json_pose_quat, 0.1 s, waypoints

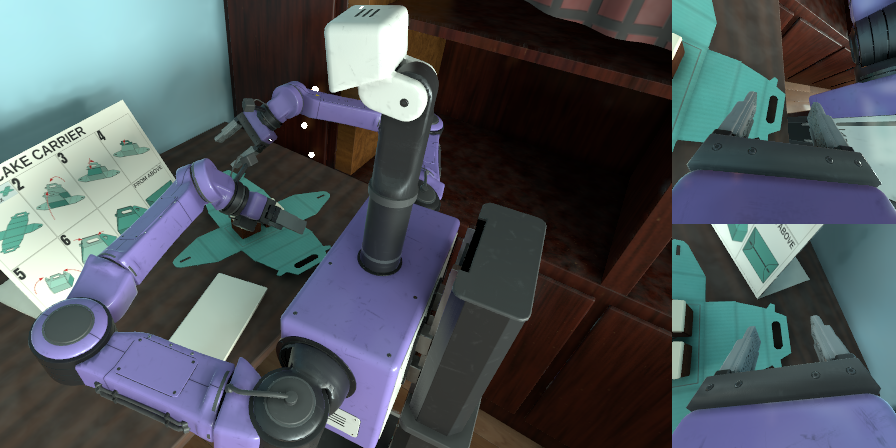R 571 -309 907, 58 51 -63, 81 -34 48, 72. L 294 -140 907, -58 -53 -62, -81 33 47, 73. Base. Camera -66 467 1525, 29 -70 -66, -90 -44 7
{"right": {"position": [0.571, -0.309, 0.907], "rotation": [0.014, -0.696, -0.574, -0.431], "gripper": 0.072}, "left": {"position": [0.294, -0.140, 0.907], "rotation": [0.435, 0.577, -0.691, 0.020], "gripper": 0.073}, "base": [0.000, 0.000, 0.000]}

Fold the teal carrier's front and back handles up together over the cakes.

{"right": {"position": [0.587, -0.319, 0.892], "rotation": [0.169, -0.755, -0.530, -0.348], "gripper": 0.085}, "left": {"position": [0.278, -0.130, 0.892], "rotation": [0.348, 0.531, -0.753, 0.171], "gripper": 0.085}}
